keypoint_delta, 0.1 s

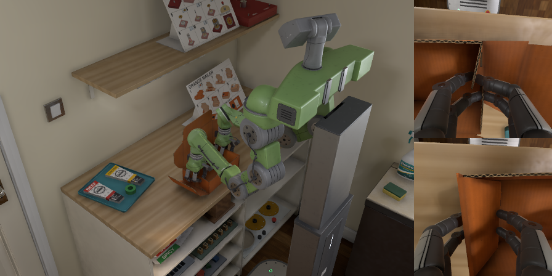R 79 1315 1671, -1 100 -2, -60 -2 -80, 48, tips 18 -32 147, 18 32 146, -18 33 147, -18 -32 147. L -54 1313 1491, -4 100 5, -61 1 -79, 0, tips 18 -8 136, 18 -22 148, -18 -7 140, -18 7 139. Base. Camera 1357, 0 58 81, 100 0 0

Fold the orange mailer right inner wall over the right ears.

R500502501497499496502499504t500500500i500500501m500499500r500500500 L500510500500501496500501496t500487489i500518495m500511496r500490496 B500500500
